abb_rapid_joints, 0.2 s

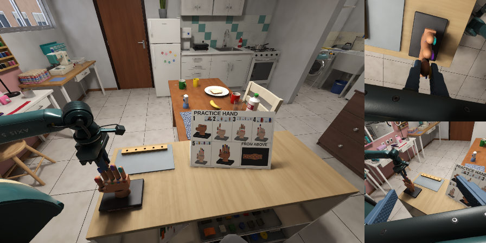R joints 56 68 1 138 -62 67 9, 299 -150 571, 42 84 -35, 90 -43 3, 110. L joints 54 91 -61 127 -95 83 -28, 320 380 227, 2 1 -100, -90 -44 -2, 17. Torso joints 493. Base. Camera 112 27 636, 77 25 -59, 31 -95 0
T_ROB_R: MoveAbsJ [55.6,68.3,0.8,137.7,-61.7,67.3,8.9], vmax, fine, tool0;
T_ROB_R: g_MoveTo 110.0;
T_ROB_L: MoveAbsJ [53.8,91.2,-61.2,127.0,-94.8,83.1,-27.6], vmax, fine, tool0;
T_ROB_L: g_MoveTo 17.0;
Set_torso [493.0];
Set_base [0.0,0.0,0.0];

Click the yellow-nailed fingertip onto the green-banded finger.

T_ROB_L: MoveAbsJ [53.6,91.1,-61.4,127.0,-95.0,82.8,-27.6], vmax, fine, tool0;
T_ROB_L: g_MoveTo 0.0;
